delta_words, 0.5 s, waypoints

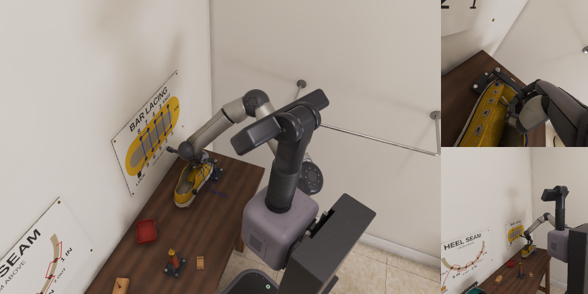R -93 995 829, -13 99 -3, 56 10 82, 0, tips 15 32 91, 16 43 92, 5 37 53, -8 36 47. Base. Camera 1098, 0 73 69, 100 0 0

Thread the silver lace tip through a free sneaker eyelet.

R left 8 down 6 away 4 tipaway 0t502515490i503486489m500500500r500499501 B500500500
